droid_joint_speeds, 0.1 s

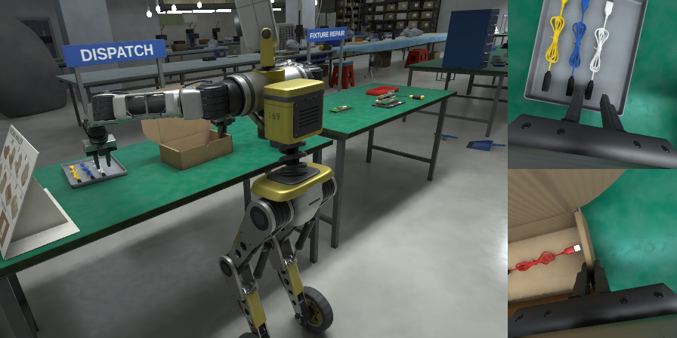R joints 91 34 -107 98 75 -68 68, 494 -133 69, 24 0 -97, 1 -100 0, 9. L joints 88 50 -109 64 96 -52 5, 599 389 60, 34 -5 -94, -14 -99 0, 30. Torso joints 381. Base. Camera -732 777 552, 68 -61 -40, -68 -73 -4

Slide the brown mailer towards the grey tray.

[-0.02, -0.05, 0.02, -0.06, 0.01, 0.00, -0.02, 0.69, 0.00, 0.00, 0.00, 0.00, -0.01, 0.00, 0.01, 0.73, 0.000, 0.000, 0.000, 0.00]
